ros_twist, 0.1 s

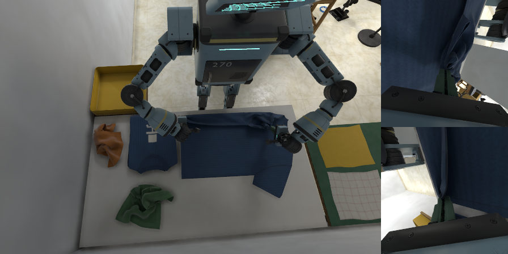R 237 -257 51, -68 -1 -73, 73 0 -68, 4. L 321 282 67, -68 -1 -74, -74 -1 68, 3. Base. Camera 686 -235 1114, -35 2 -94, 4 100 1

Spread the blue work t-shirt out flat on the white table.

right_twist: {linear: {x: 0.011, y: -0.001, z: -0.003}, angular: {x: -0.01, y: 0.12, z: 0.00}}
right_gripper: {position: 0.000}
left_twist: {linear: {x: 0.064, y: -0.001, z: -0.033}, angular: {x: 0.00, y: 0.00, z: 0.00}}
left_gripper: {position: 0.001}
cmd_vel: {linear: {x: 0.000, y: 0.000}, angular: {z: 0.00}}
